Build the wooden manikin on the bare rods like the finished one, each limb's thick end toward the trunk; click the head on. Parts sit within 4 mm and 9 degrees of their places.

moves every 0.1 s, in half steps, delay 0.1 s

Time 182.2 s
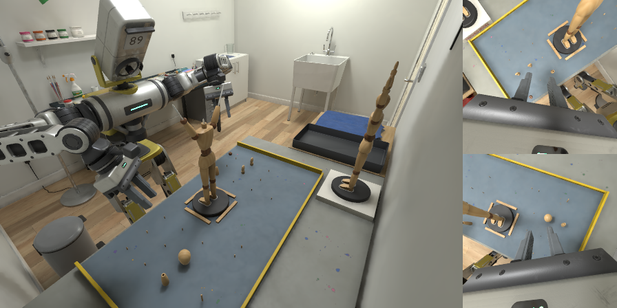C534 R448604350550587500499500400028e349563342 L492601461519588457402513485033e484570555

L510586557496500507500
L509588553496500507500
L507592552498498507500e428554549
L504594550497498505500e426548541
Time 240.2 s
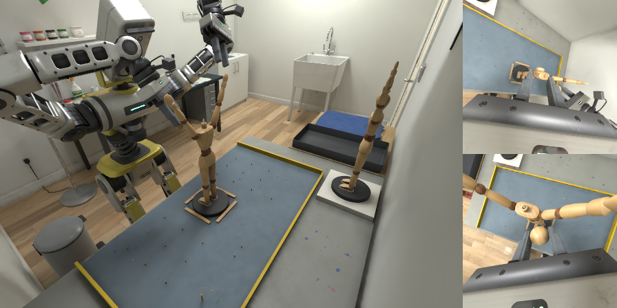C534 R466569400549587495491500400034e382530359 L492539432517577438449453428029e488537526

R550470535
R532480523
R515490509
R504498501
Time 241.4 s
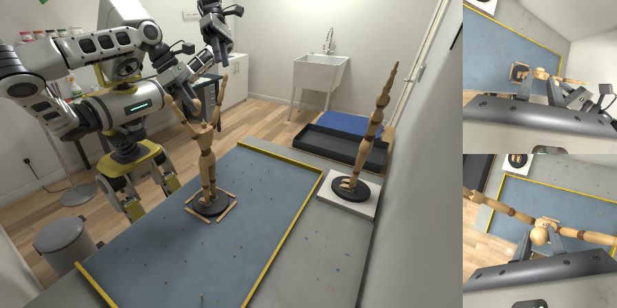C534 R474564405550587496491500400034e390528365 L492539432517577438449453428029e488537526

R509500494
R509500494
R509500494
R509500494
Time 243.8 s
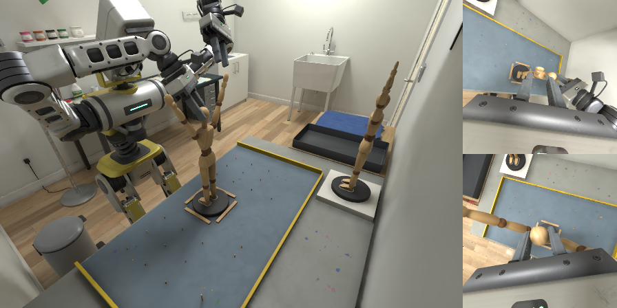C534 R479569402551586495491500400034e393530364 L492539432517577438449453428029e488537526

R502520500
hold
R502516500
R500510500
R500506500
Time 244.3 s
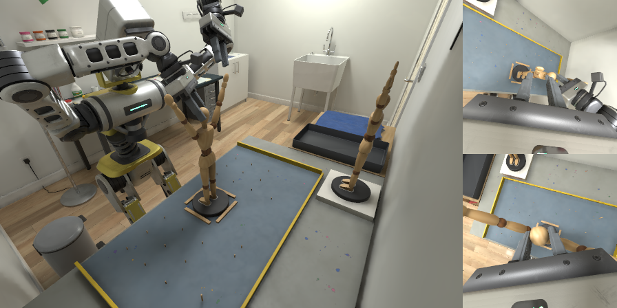C534 R479569402551586495491500400034e392530364 L492539433517577438449453428029e488537526

R500500500
hold
hold
R500500500500500500510
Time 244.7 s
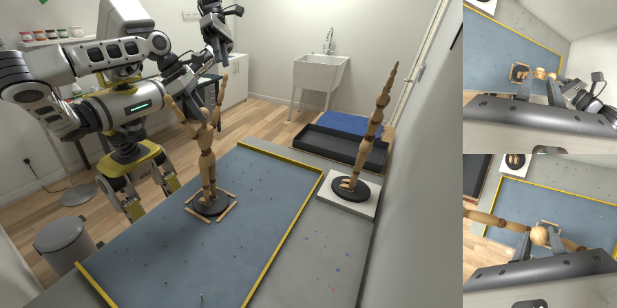C534 R479569402550587495491500400034e393530364 L492539432517577438449453428029e488537526

R500500500500500500508
hold
hold
hold
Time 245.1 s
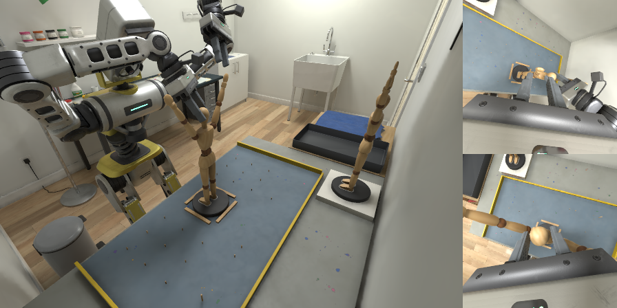C534 R479569402550587495491500400042e393530364 L492539432517577438449453428029e488537526

hold
R492488500
R484474502 L499500502
R478460503 L488494511
R470452503 L477488522500500500516
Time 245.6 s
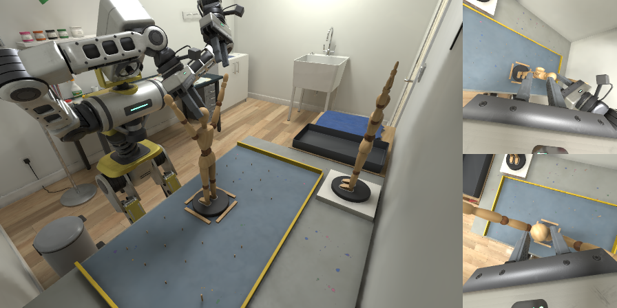C534 R476564402550587495491500400042e390529364 L491538433517577438449453428029e488537526

R457448511 L465484535
R447448519 L459480541
R445460526 L464484536
R449474527500500500504 L475490525e488494517
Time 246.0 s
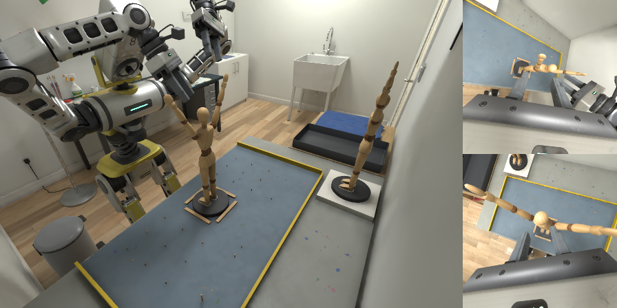C534 R466554406550586495491500400042e383525365 L483535441517577438449453428045e485537531

R462484520 L488496511
R474488513
R487496507 L502500500
hold
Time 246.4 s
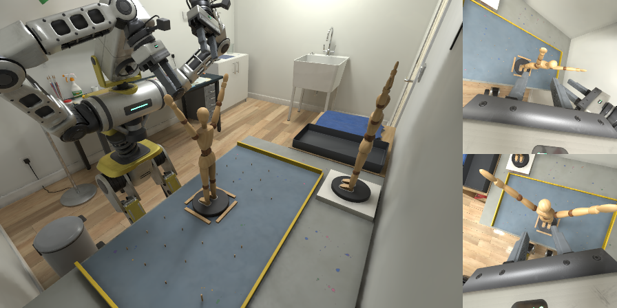C534 R459551409550586496491500400046e380524366 L482534443517577438449453428045e484536532

hold
hold
hold
hold
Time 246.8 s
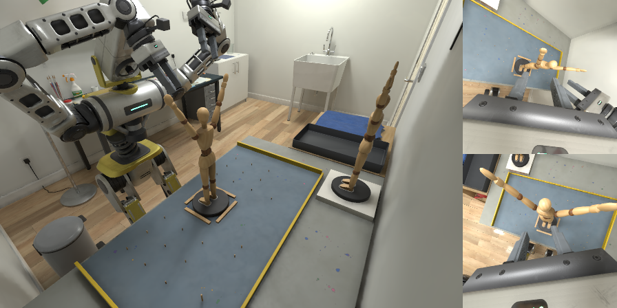C534 R459551409550587496491500400046e380524366 L482534443517577438449453428045e484536532

hold
hold
hold
hold
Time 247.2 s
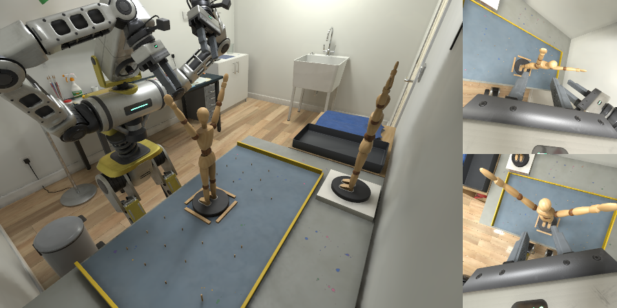C534 R459551409550587496491500400046e380524366 L482534443517577438449453428045e484536532

done
